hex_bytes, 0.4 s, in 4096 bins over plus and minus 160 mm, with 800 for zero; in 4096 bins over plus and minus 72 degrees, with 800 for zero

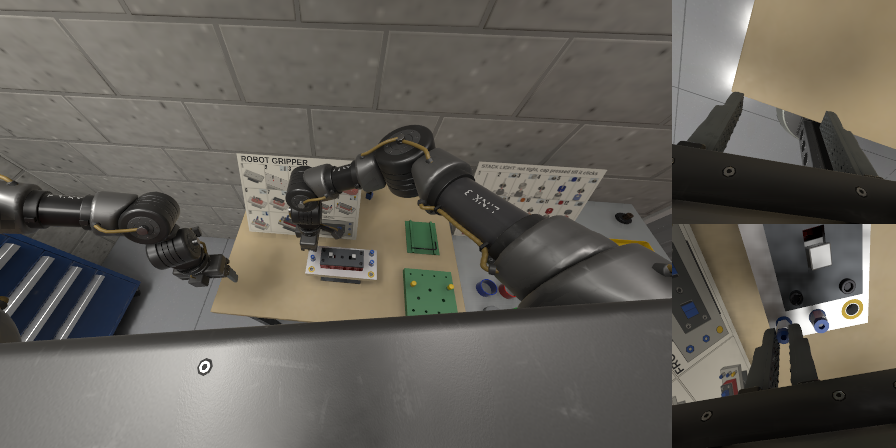R -75 697 330, 0 100 0, -9 0 -100, 11. L -334 643 198, 0 100 0, 100 0 6, 76. Base. Camera 793, 0 86 51, 100 0 0

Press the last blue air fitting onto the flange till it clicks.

80B7FE85D800800800FF78008008008008008004F5800800800
